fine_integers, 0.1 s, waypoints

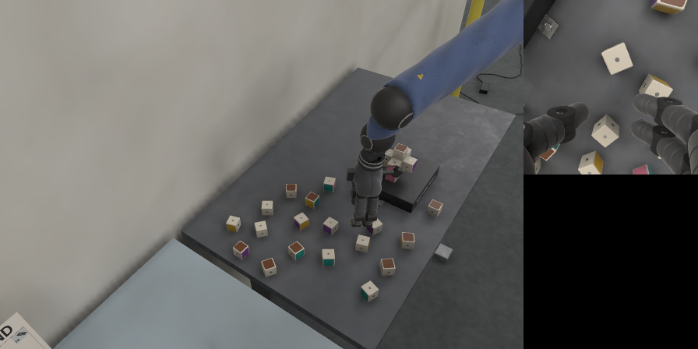R 696 -94 89, 10 4 -99, -78 62 -6, 45, tips 0 -34 177, 15 33 178, -15 33 178. Base. Camera 199 557 1013, 59 -41 -70, -64 -77 -8
69591,-9363,8939,-13176,27362,-168,4476,0,-3425,17657,1517,3285,17788,-1517,3319,17818,0,0,0

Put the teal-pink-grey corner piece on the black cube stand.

69121,-6677,8716,-17568,24408,-175,4468,0,-3420,17615,1517,3295,17781,-1517,3327,17812,5,-13,-9
